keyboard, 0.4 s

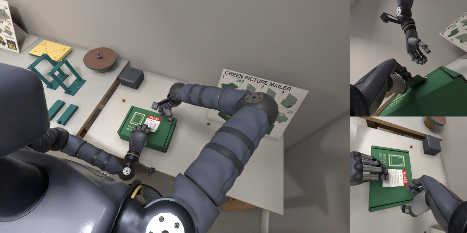R -9 733 434, 14 94 -32, -57 34 75, 41, tips 15 19 125, 21 75 125, 4 75 125, -13 76 121, -28 78 109. L -101 774 392, 22 53 82, -14 85 -51, 0, tips 15 -41 123, 20 -52 125, 5 -53 125, -12 -49 121, -28 -50 109. Base. Camera 885, 4 85 52, 100 -4 0

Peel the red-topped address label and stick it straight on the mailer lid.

R> a11 f3 w2 L> f1
